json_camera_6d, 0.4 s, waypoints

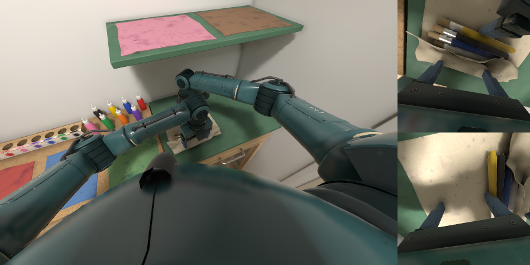R -54 -68 657, -3 62 78, 39 73 -56, 94. L -12 33 566, -4 52 85, 87 -41 29, 93. Base. Head -13 54. Camera 1308, 0 -59 -81
{"right": {"position": [-0.054, -0.068, 0.657], "rotation": [0.919, -0.289, 0.267, 0.392, 0.728, -0.563], "gripper": 0.094}, "left": {"position": [-0.012, 0.033, 0.566], "rotation": [-0.499, -0.749, 0.436, 0.866, -0.409, 0.288], "gripper": 0.093}, "base": [0.000, 0.000, 0.000], "head": [-0.226, 0.945]}

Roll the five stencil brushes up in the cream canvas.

{"right": {"position": [-0.052, -0.063, 0.656], "rotation": [0.919, -0.286, 0.270, 0.392, 0.725, -0.567], "gripper": 0.098}, "left": {"position": [-0.012, 0.032, 0.566], "rotation": [-0.499, -0.749, 0.436, 0.866, -0.409, 0.288], "gripper": 0.093}, "base": [0.000, 0.000, 0.000], "head": [-0.226, 0.945]}
